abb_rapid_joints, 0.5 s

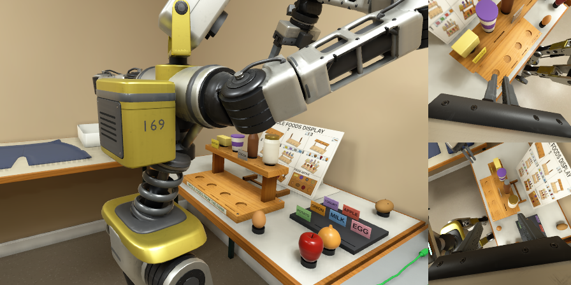R joints 127 40 -84 105 -52 80 -2, 363 -49 498, 13 48 -87, 97 -26 0, 76. L joints 92 95 -88 108 -65 79 -58, 362 384 264, 16 -44 -88, -94 -35 0, 12. Torso joints 451. Base. Camera -300 -541 462, 62 74 -24, 77 -64 3
T_ROB_R: MoveAbsJ [126.7,40.3,-83.7,104.6,-52.2,80.0,-2.1], vmax, fine, tool0;
T_ROB_R: g_MoveTo 76.4;
T_ROB_L: MoveAbsJ [92.4,95.1,-87.6,108.2,-65.4,79.1,-57.9], vmax, fine, tool0;
T_ROB_L: g_MoveTo 12.2;
Set_torso [450.7];
Set_base [0.0,0.0,0.0];

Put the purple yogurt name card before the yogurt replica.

T_ROB_R: MoveAbsJ [126.7,40.5,-83.7,104.8,-52.2,80.0,-2.1], vmax, fine, tool0;
T_ROB_L: MoveAbsJ [92.4,95.0,-87.6,108.4,-65.4,79.1,-57.7], vmax, fine, tool0;
Set_base [25.8,1.5,6.7];
